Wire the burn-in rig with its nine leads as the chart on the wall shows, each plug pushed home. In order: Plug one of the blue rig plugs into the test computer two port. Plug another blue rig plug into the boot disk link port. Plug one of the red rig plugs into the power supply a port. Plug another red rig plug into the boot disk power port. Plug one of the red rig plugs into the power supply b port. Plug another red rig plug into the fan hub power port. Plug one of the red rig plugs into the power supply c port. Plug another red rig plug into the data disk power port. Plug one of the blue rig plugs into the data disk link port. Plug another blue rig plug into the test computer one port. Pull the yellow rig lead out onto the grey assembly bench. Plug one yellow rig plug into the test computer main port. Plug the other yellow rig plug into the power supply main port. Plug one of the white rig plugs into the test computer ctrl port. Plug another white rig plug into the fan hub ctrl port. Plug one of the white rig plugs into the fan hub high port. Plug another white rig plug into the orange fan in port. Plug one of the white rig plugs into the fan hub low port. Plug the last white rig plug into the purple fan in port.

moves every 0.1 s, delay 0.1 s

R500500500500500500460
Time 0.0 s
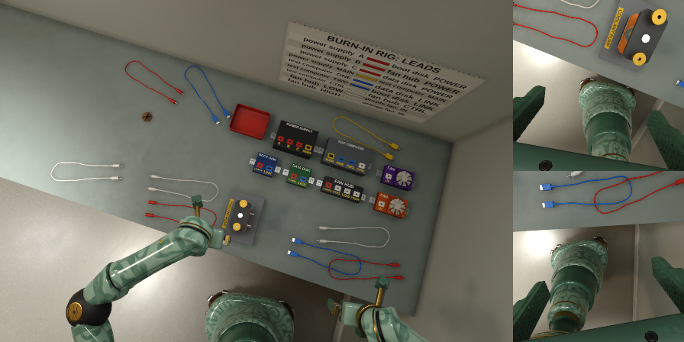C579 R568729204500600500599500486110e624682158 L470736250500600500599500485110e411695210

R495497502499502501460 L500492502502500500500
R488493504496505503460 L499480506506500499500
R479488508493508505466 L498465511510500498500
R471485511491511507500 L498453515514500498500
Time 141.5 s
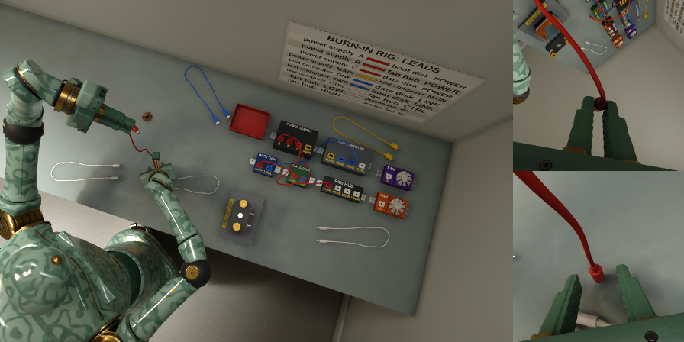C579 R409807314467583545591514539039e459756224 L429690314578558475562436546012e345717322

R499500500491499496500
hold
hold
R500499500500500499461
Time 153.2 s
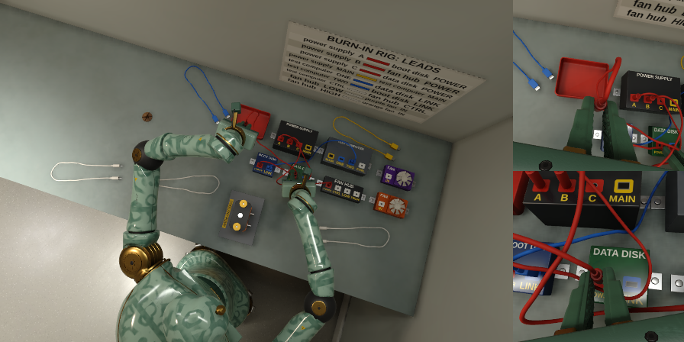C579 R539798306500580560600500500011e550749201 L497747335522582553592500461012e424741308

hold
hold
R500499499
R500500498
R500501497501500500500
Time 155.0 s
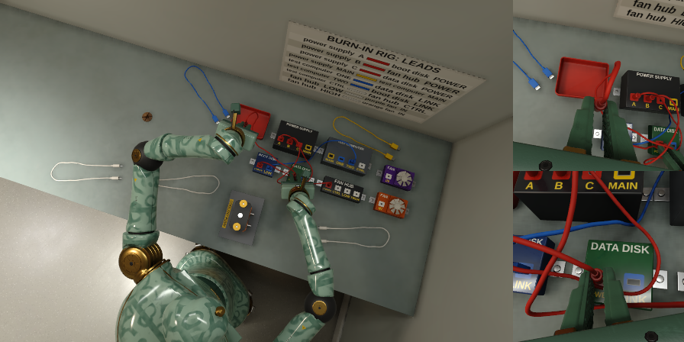C579 R539803305500579562600500500011e552752200 L496747334522582553592500461012e424741308

R500512501
hold
hold
R500514501
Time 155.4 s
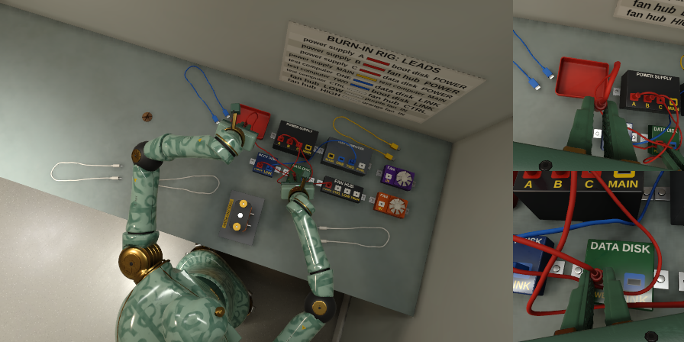C579 R539803305500578563600500500011e552753200 L496747334522582553592500461012e424741308

R500515501
R500516502
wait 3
R500508500e497499503
R500501499497499500510e498495501
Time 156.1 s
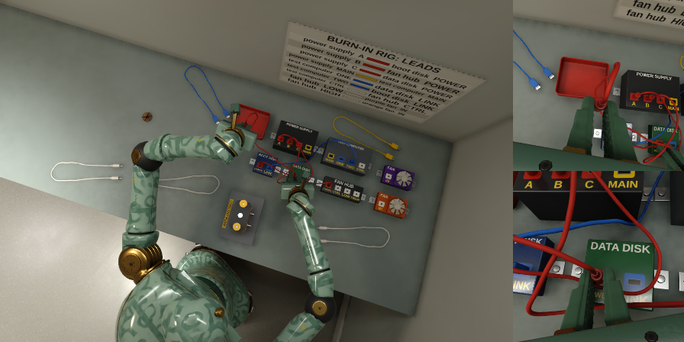C579 R539803305500578563600500500011e552753200 L496747334522582553592500461012e424741308

R500499499
hold
hold
R499499499
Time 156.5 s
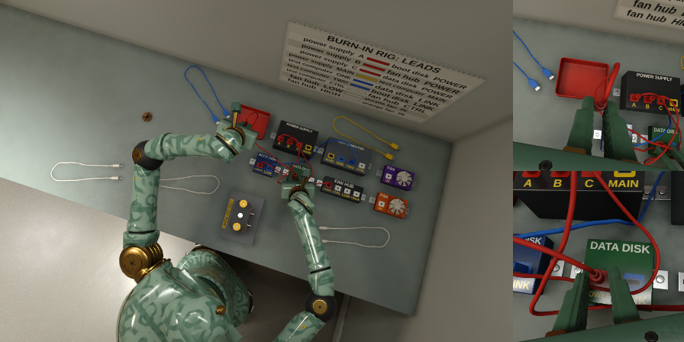C579 R539803305500579561600500501021e552752200 L497747335522582553592500461012e424741308

hold
hold
hold
R499489493 L510506497499500500500
R500477486500501501500 L522514495498499501500
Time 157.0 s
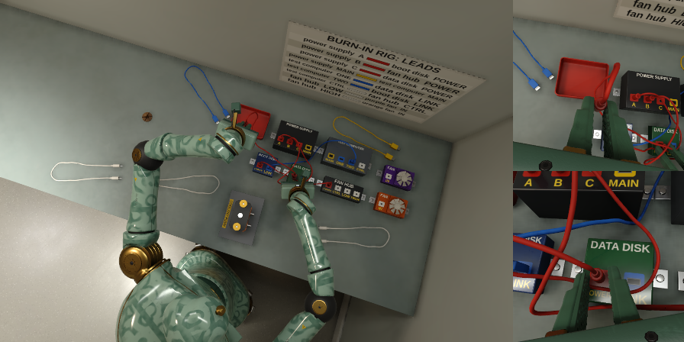C579 R539803305500579561600500501021e551751200 L497747335522582553592500461012e424741308

R503464479 L536522492497498501500
R506457474499502501500 L544526491497498501500
R512454474498505501500 L547530491498497500500
R519454475498508501500e507468477 L547530491499497500500
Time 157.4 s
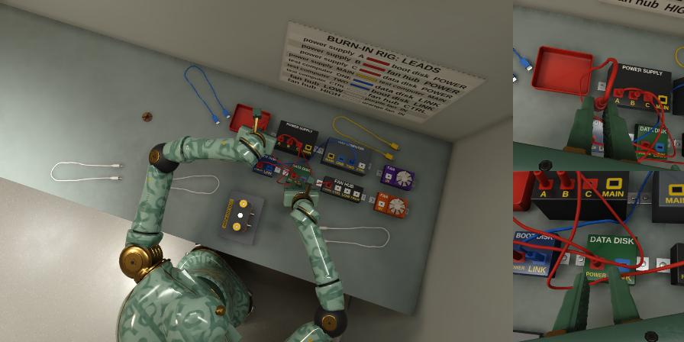C579 R541788296501580561600501498021e557743193 L512756332519585549593500464012e436743307

R524455476498509501500e505470478 L548530492500497500500
R526455475497509501500e503472479 L548529494501497499500
R526456474497509501500 L547532496503498498500
R525455474498509500500 L542532497504498498500
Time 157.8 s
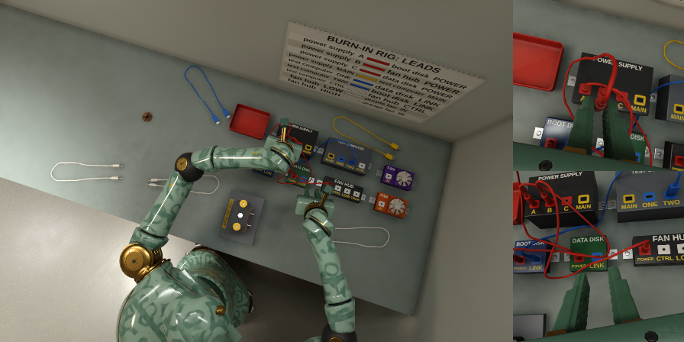C579 R551770286507582557599502486021e559730183 L532769330516585550595500468011e454749301

R524456473499509499500 L527533498
R524458474500509499500 L512529499502500499500
R519465477500508499500 L502518500
R514473482500506499500 L500506500
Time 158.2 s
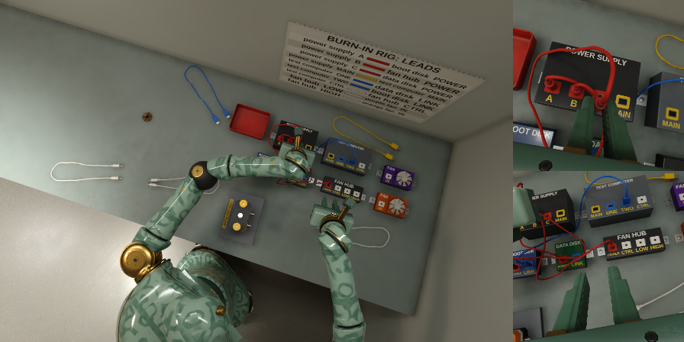C579 R561752275515582556596501473021e560721174 L542782329517583553595501469011e463755296

R508485489
hold
hold
hold
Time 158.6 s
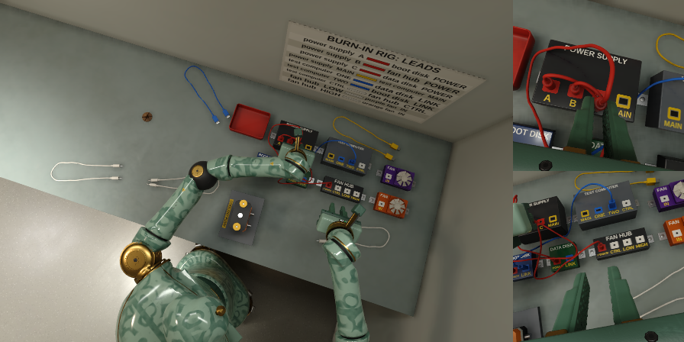C579 R564747272518582555595500469021e559718170 L542783329517583553595500469011e463756296

hold
hold
R499500500
hold
hold
R499500499
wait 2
L505508507
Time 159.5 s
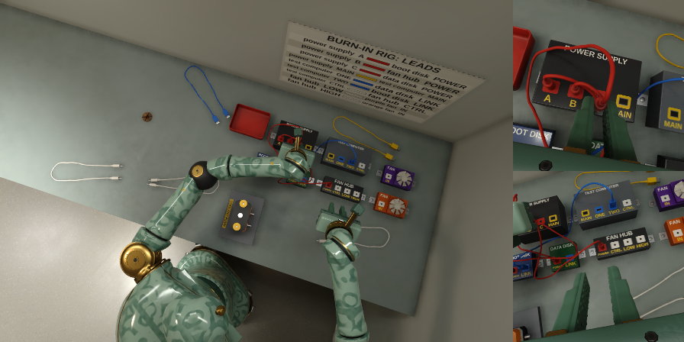C579 R564747272518582555595500470021e559718170 L542783329517583553595500469011e463756296

L509517513499500500500
L508520511
L504517505
L500510501
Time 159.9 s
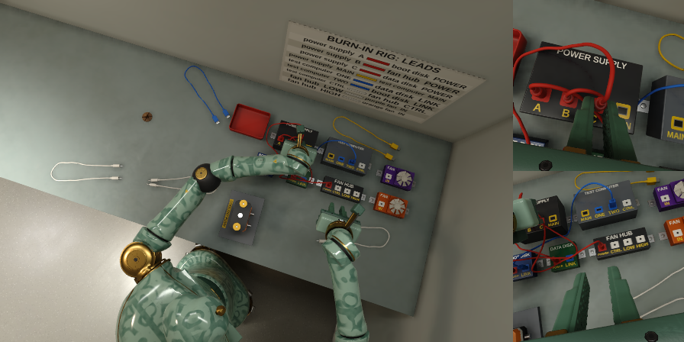C579 R564747272518582555595500469021e559718170 L545788333516584552595500470011e466759294

hold
hold
hold
L500502499
L500503499
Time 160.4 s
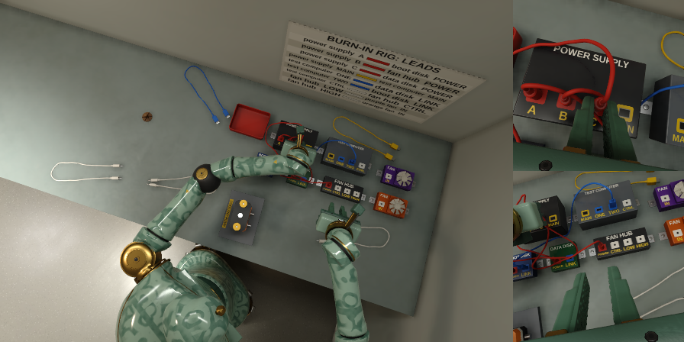C579 R564747272518582555595500470021e559718170 L545791333517583553595500469011e466760294

L500505499
L500505500
L500507500
L500509500
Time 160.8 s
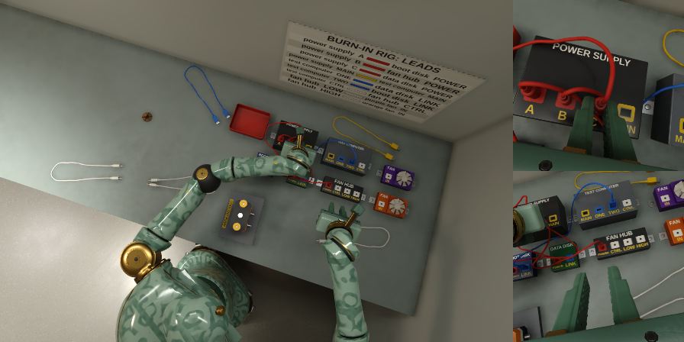C579 R564747272518582555595500470021e559718170 L545792333517583553595500469011e466761294

L500509500
L500507500
hold
hold
